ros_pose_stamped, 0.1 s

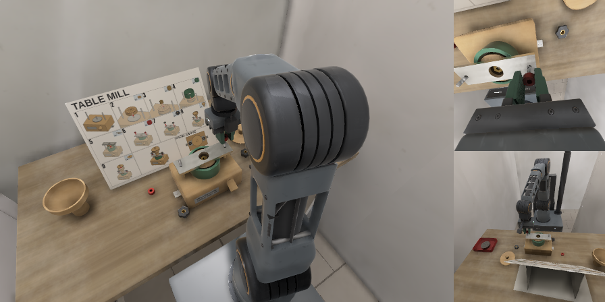R 413 -103 184, 0 -1 -100, 1 -100 1, 21. Base. Camera 7 127 662, 56 -33 -76, -51 -86 0
pose: {position: {x: 0.4129, y: -0.1026, z: 0.1841}, orientation: {x: 1.000, y: 0.003, z: 0.002, w: 0.003}}
gripper: {position: 0.0208}
base: {forward: 0.0000, left: 0.0000, turn_left: 0.000}

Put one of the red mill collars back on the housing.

pose: {position: {x: 0.4129, y: -0.1026, z: 0.1820}, orientation: {x: 1.000, y: 0.003, z: 0.002, w: 0.003}}
gripper: {position: 0.0000}
